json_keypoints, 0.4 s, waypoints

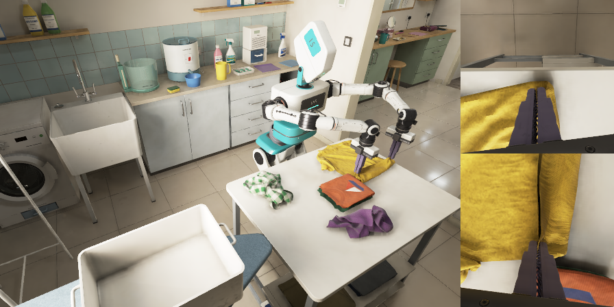R 520 -37 54, 1 0 -100, 99 -13 1, 3. L 557 234 49, 0 0 -100, 100 2 0, 3. Base. Camera 1045 -1205 952, -68 46 -57, 58 82 -3
{"right": {"points": [519.5, -37.1, 173.6, 508.9, -35.6, 53.6, 531.5, -38.6, 53.7]}, "left": {"points": [556.8, 234.1, 169.4, 568.4, 233.9, 49.4, 545.4, 233.5, 49.4]}, "base": [0.0, 0.0, 0.000]}

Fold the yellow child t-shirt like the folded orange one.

{"right": {"points": [536.2, -37.9, 179.5, 524.5, -36.3, 59.4, 549.3, -39.6, 59.6]}, "left": {"points": [565.5, 235.3, 171.2, 575.7, 235.0, 51.2, 555.7, 234.9, 51.2]}, "base": [0.1, 0.0, 0.000]}
